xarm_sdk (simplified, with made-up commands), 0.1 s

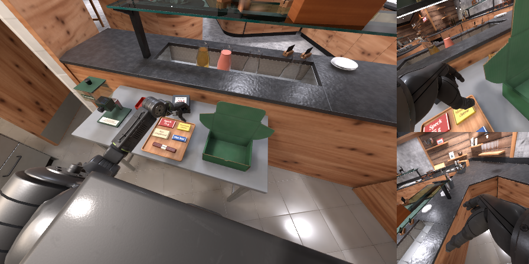R 478 -375 1445, 82 9 -57, 3 -99 -10, 81, tips 13 -10 103, 18 89 104, 3 90 105, -11 90 102, -24 88 86. L 535 214 981, 9 -39 -91, -99 6 -13, 29, tips 13 -11 105, 13 -68 105, 5 -37 63, -8 -33 55, -17 -33 50. Base. Head 17 56. Camera 121 21 1502, 53 17 -83, 30 -95 0
right.set_servo_cartesian([478.4, -375.1, 1445.2, -169.5, -54.8, -6.8])
right.set_gripper_position(850)
right.move_thumb(12.5, -10.4, 103.3)
right.move_index(17.8, 89.0, 104.3)
right.move_middle(3.3, 89.6, 105.3)
right.move_ring(-10.6, 89.9, 102.2)
right.move_little(-23.6, 87.9, 85.8)
left.set_servo_cartesian([535.5, 214.1, 981.2, -172.2, -22.6, -96.5])
left.set_gripper_position(304)
left.move_thumb(12.6, -10.8, 104.6)
left.move_index(13.1, -67.6, 105.4)
left.move_middle(5.3, -36.8, 62.8)
left.move_ring(-8.4, -33.4, 55.2)
left.move_little(-17.5, -32.8, 49.8)
base.move(0.0, 0.0, 0.0)
head.move(17.5, 55.8)

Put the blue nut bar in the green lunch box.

right.set_servo_cartesian([478.4, -375.2, 1445.1, -169.5, -54.8, -6.8])
left.set_servo_cartesian([498.9, 248.0, 915.4, -176.9, -21.1, -91.8])
left.set_gripper_position(306)
left.move_thumb(12.7, -10.5, 104.6)
left.move_index(13.1, -67.8, 105.4)
left.move_middle(5.3, -36.8, 62.9)
left.move_ring(-8.4, -33.4, 54.9)
left.move_little(-17.1, -32.9, 50.1)
